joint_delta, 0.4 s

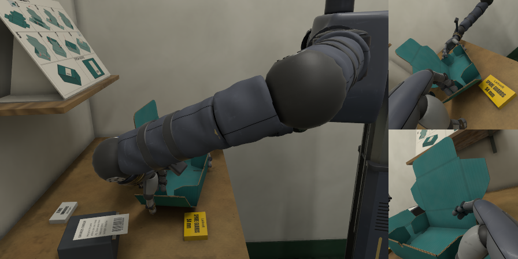R joints 5 21 -26 93 105 -34 -28, 477 -3 64, -5 92 -38, 91 20 37, 96, tips 0 -21 117, 21 97 125, 5 98 125, -12 123 114, -31 112 97. L joints 88 78 -112 85 149 -65 -101, 445 380 131, 4 -26 -96, -13 96 -26, 52, tips 15 -13 125, 24 -80 125, 7 -80 126, -10 -41 66, -21 -39 59. Torso joints 724. Base. Camera 174 928 487, 29 -91 -31, -96 -29 -4

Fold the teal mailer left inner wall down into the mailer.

R502501498495500500508500t498503501i500500500r496495503l500500500 L307443585357635444329501t500500500i500500500m500500500r500500500l500500500 B500500500
